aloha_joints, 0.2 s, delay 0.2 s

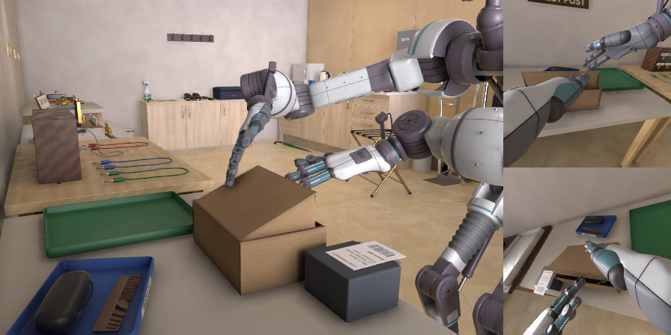R joints 90 51 -59 105 88 -56 66, 737 -82 186, -29 76 -58, 93 7 -37, 35, tips 72 128 92, 37 177 120, 8 190 125. L joints 94 45 -85 128 20 -58 109, 644 -47 96, 13 -58 -81, -99 -5 -12, 35, tips 72 -128 92, 38 -177 119, 5 -189 127. Torso joints 395. Base. Camera 1246 721 387, -46 -86 -23, -88 47 0
[1.647, 0.787, -1.487, 2.231, 0.343, -1.019, 1.905, 0.29, 0.072, -0.128, 0.092, 0.038, -0.177, 0.119, 0.005, -0.189, 0.127, 1.567, 0.898, -1.022, 1.833, 1.538, -0.982, 1.153, 0.30, 0.072, 0.128, 0.092, 0.037, 0.177, 0.120, 0.008, 0.190, 0.125, 0.395, 0.000, 0.000, 0.000]

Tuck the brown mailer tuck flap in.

[1.648, 0.884, -1.490, 2.321, 0.347, -1.003, 1.918, 0.30, 0.072, -0.128, 0.092, 0.038, -0.177, 0.120, 0.005, -0.190, 0.124, 1.544, 0.899, -1.031, 1.833, 1.535, -0.969, 1.150, 0.29, 0.072, 0.128, 0.092, 0.037, 0.177, 0.119, 0.002, 0.188, 0.126, 0.395, 0.000, 0.000, 0.000]
